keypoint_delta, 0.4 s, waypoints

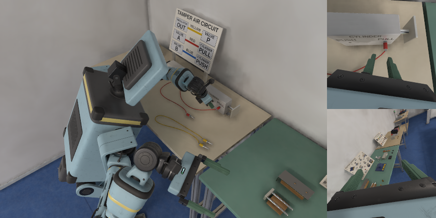R 118 610 300, 88 26 -39, -44 20 -87, 110. L 231 971 1017, 47 86 20, 38 0 -93, 32. Base. Camera 1065, -3 70 71, 100 4 0

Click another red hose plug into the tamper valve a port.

R500500500 L445503536479501435530501451 B500500500
